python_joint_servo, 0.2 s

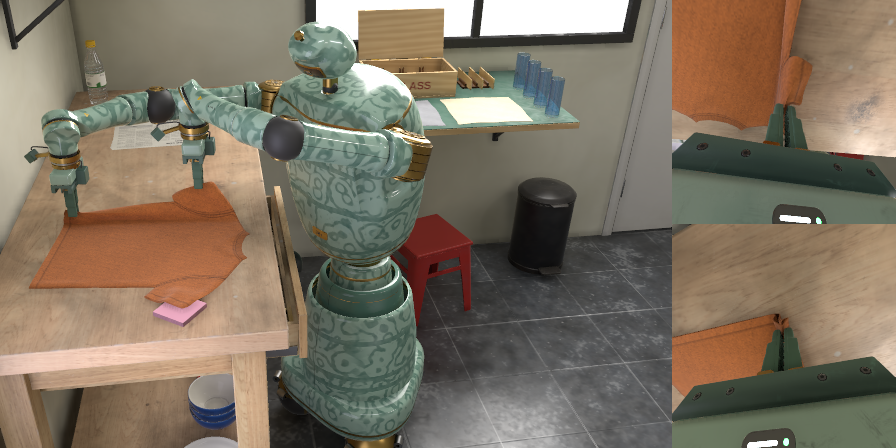R joints 110 28 -89 47 -129 115 21, 686 -302 922, 3 -1 -100, -65 -76 -1, 3. L joints 123 -11 -90 77 144 -112 84, 438 -131 980, 1 1 -100, -65 -76 -1, 4. Torso joints 202. Base. Camera 1245 1217 1737, -60 -63 -49, -73 68 1
right.servo_j([1.912, 0.489, -1.555, 0.812, -2.247, 2.013, 0.360])
right.gripper.move(0.003)
left.servo_j([2.148, -0.190, -1.565, 1.340, 2.513, -1.947, 1.458])
left.gripper.move(0.004)
torso.move(0.202)
base.move(0.000, 0.000, 0.000)

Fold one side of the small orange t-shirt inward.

right.servo_j([1.917, 0.475, -1.558, 0.809, -2.257, 2.007, 0.372])
right.gripper.move(0.002)
left.servo_j([2.157, -0.149, -1.563, 1.345, 2.533, -1.969, 1.437])
left.gripper.move(0.007)
